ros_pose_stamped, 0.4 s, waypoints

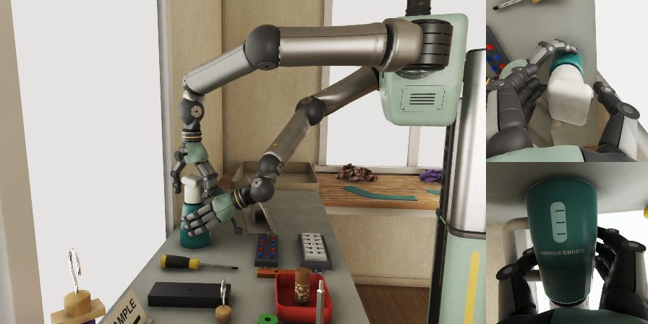R 665 199 71, 88 13 -45, -15 99 0, 72, tips 0 -47 145, 23 46 146, 0 42 147, -23 35 146. L 660 200 167, 0 0 -100, 99 -12 0, 88, tips 0 53 145, 23 -52 147, 0 -53 147, -23 -52 147. Base. Camera 224 1163 436, 28 -95 -17, -96 -28 0
right_pose: {position: {x: 0.6652, y: 0.1995, z: 0.0713}, orientation: {x: -0.064, y: 0.850, z: 0.040, w: 0.521}}
right_gripper: {position: 0.0720}
right_thumb: {thumb_x: 0.0000, thumb_y: -0.0473, thumb_z: 0.1446}
right_index: {index_x: 0.0230, index_y: 0.0458, index_z: 0.1459}
right_middle: {middle_x: 0.0000, middle_y: 0.0424, middle_z: 0.1466}
right_ring: {ring_x: -0.0230, ring_y: 0.0349, ring_z: 0.1463}
left_pose: {position: {x: 0.6603, y: 0.2001, z: 0.1672}, orientation: {x: -0.747, y: -0.665, z: 0.002, w: 0.001}}
left_gripper: {position: 0.0881}
left_thumb: {thumb_x: 0.0000, thumb_y: 0.0532, thumb_z: 0.1447}
left_index: {index_x: 0.0230, index_y: -0.0518, index_z: 0.1466}
left_middle: {middle_x: 0.0000, middle_y: -0.0526, middle_z: 0.1468}
left_ring: {ring_x: -0.0230, ring_y: -0.0516, ring_z: 0.1468}
base: {forward: 0.0000, left: 0.0000, turn_left: 0.000}

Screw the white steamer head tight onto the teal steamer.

right_pose: {position: {x: 0.6642, y: 0.2002, z: 0.0707}, orientation: {x: -0.067, y: 0.848, z: 0.042, w: 0.523}}
right_gripper: {position: 0.0575}
right_thumb: {thumb_x: 0.0000, thumb_y: -0.0073, thumb_z: 0.1356}
right_index: {index_x: 0.0230, index_y: 0.0179, index_z: 0.1419}
right_middle: {middle_x: 0.0000, middle_y: 0.0166, middle_z: 0.1417}
right_ring: {ring_x: -0.0230, ring_y: 0.0188, ring_z: 0.1434}
left_pose: {position: {x: 0.6585, y: 0.2016, z: 0.1669}, orientation: {x: -0.385, y: -0.923, z: 0.000, w: 0.000}}
left_gripper: {position: 0.0882}
left_thumb: {thumb_x: 0.0000, thumb_y: 0.0534, thumb_z: 0.1447}
left_index: {index_x: 0.0230, index_y: -0.0524, index_z: 0.1466}
left_middle: {middle_x: 0.0000, middle_y: -0.0518, middle_z: 0.1468}
left_ring: {ring_x: -0.0230, ring_y: -0.0520, ring_z: 0.1468}
base: {forward: 0.0001, left: -0.0001, turn_left: 0.000}
